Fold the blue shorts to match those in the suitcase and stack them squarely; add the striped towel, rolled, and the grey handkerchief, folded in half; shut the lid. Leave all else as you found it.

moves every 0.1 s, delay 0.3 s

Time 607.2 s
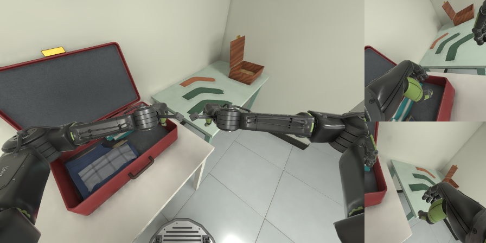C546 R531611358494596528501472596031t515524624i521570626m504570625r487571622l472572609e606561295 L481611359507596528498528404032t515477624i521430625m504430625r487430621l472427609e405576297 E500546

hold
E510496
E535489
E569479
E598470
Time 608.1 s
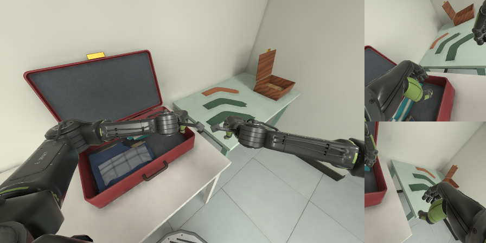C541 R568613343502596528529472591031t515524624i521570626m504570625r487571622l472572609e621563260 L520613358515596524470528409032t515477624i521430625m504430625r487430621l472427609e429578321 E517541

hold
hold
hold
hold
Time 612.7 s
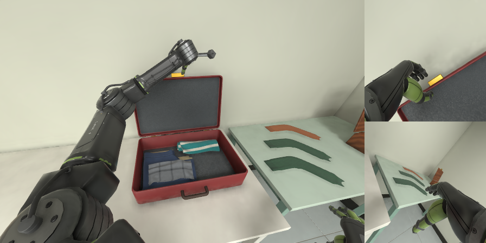C535 R623631287530587540553450569096t515487623i522606624m504607626r487607622l472604602e625574184 L501538426489579560513561422043t515482624i521424625m504424626r487423621l473421610e450549342 E537534

L497511518
L497511518501500500500t500504500i500496500m500497500r500497500l500497500
L497510517502501500500m500498500e504500501
L496510517t500504500i500497500m500497500r500497500l500496500e505502501
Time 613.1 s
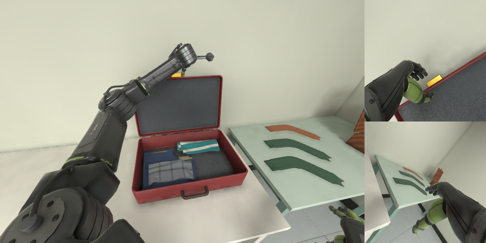C535 R623631287530587540553450569096t515487623i522606624m504607626r487607622l472604602e625574184 L500543432489578561513562423051t515486624i521420625m504420626r488419621l472418610e451551342 E537534

L496510517m500497500e508503501
R499499499 L498511517501500500500t500503500i500498500m500497500r500497500
L498507513
L498506509501500500500
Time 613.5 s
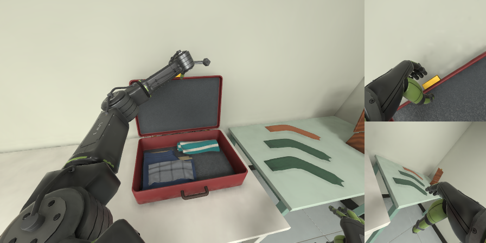C535 R623631287530587540553450569096t515487623i522606624m504607626r487607622l472604602e625574184 L499548441490577562512563424058t515490624i521416625m504417626r488416621l472413610e453553343 E537534

hold
hold
hold
R500499499 L499499499
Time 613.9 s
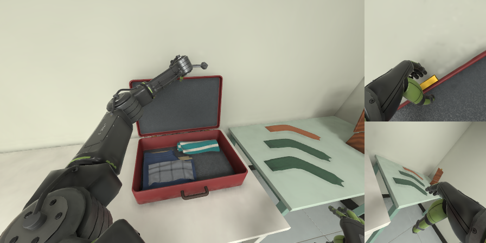C535 R623631287530587540553450569096t515487623i522606624m504607626r487607622l472604602e625574184 L498552446489577563512564424062t515492624i521415625m504415626r488414621l472412610e456553343 E537534

hold
L499500501
L499501502
L499502502
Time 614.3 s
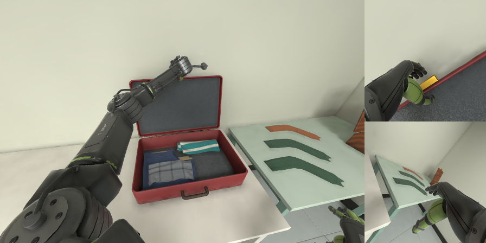C535 R623631287530587540553450569096t515487623i522606624m504607626r487607622l472604602e625574184 L498552447489577563512564424062t515492624i521415625m504415626r488414621l472412610e456553343 E537534

L498503502499499499500
L498503501
L500503499499500500500
L500504498
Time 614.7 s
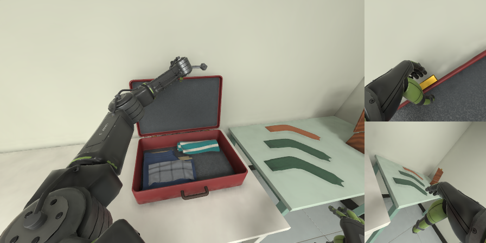C535 R623631287530587540553450569096t515487623i522606624m504607626r487607622l472604602e625574184 L498553448489577563512564424062t515492624i521415625m504415626r488414621l472412610e457554343 E537534

L500504498
L499504499
L499504499
L499504498499500500500
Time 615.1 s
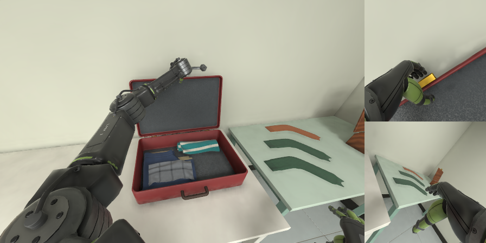C535 R623631287530587540553450569096t515487623i522606624m504607626r487607622l472604602e625574184 L498555448489578562513563423062t515492624i521415625m504415626r488414621l472412610e457555343 E537534

L500504498
L500505498
L500505497
hold
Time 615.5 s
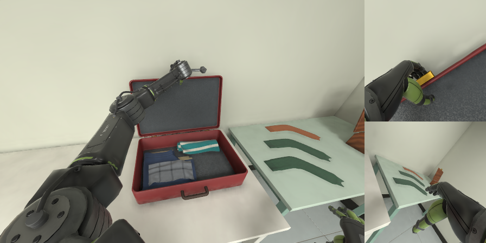C535 R623631287530587540553450569096t515487623i522606624m504607626r487607622l472604602e625574184 L497557448489578561513562423063t515492624i521414625m504414626r487413621l472412610e457555343 E537534

Lr500502500
L500498499i500504501l500499499
Lr500503500
hold
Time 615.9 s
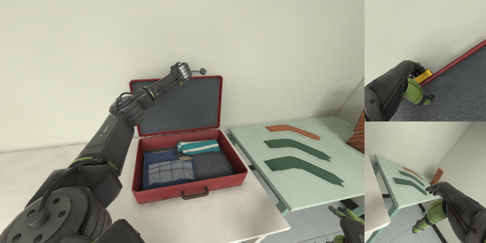C535 R623631287530587540553450569096t515487623i522606624m504607626r487607622l472604602e625574184 L498559448489578561513562423064t515492624i521412625m504414626r487412621l472412610e456556343 E537534

Li499504500
Ll500500501
Lr500502501
L500498496499500499500t501496500i500501500m500501500r500501500l500506500
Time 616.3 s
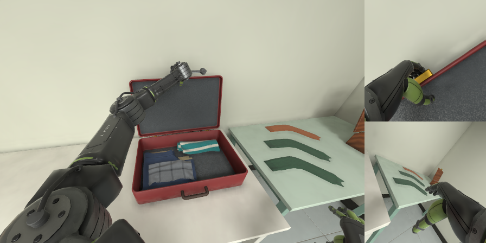C535 R623631287530587540553450569096t515487623i522606624m504607626r487607622l472604602e625574184 L498559448489578561513562423063t515492624i521413626m504414626r487414621l472411609e457556343 E537534

L500497494498500499500t500499500i501502500l500499500
L500496492497500500500t500497500i500501500l500501500
L500495490496500500500t500492500i500504500m500502500r500501500l501500500
L501494489495500499500t501485499i500508500m500504499r500502500l500499500
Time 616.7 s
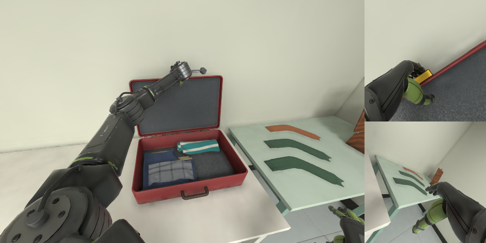C535 R623631287530587540553450569096t515487623i522606624m504607626r487607622l472604602e625574184 L498559447490579560514561422061t515490624i521414626m504415626r487414622l472413609e457556343 E537534

L501494488494500499500t501479497i500512499m500506499r500503500
L501494488494500499500t500505500i500504500m500502500r500503500l499500499
L501493489495500499500l500506500
L501493489495500499500t499512501i500501500m500500501r500503500l500505500
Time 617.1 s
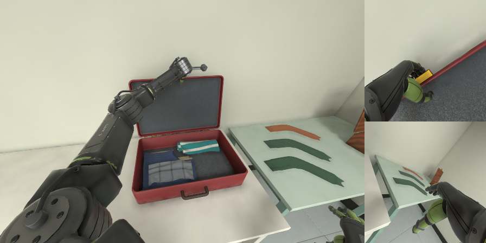C535 R623631287530587540553450569096t515487623i522606624m504607626r487607622l472604602e625574184 L498557443491584554514555417042t516476623i521418625m504419625r487416621l473412610e456554343 E537534

L502494488495500499500r500502500l499500499
L502494488495500499500t500497500m500501500r500503500l499491498
L501494489495500499500t501491499i500503500m500502499
L501493489495500499500t501484498i500507499m500504499r500505500
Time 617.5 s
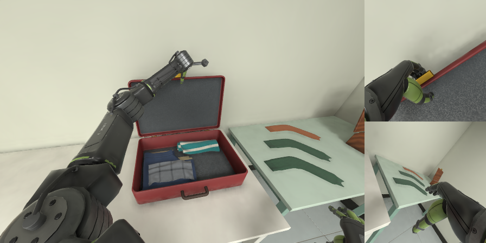C535 R623631287530587540553450569096t515487623i522606624m504607626r487607622l472604602e625574184 L499555439492588547515548413051t515486624i521420625m504420626r487419622l473419611e456552343 E537534

L501493488495500499500t501479496i500511499m500505499l500498499
L501494488495500499500t500491499i500505500m500502500l500499500
L501495488495500499500t499512503i500498501r500499500l499509500
L501495488495500500500t499515503i500497501m500501501r500501500l499509500
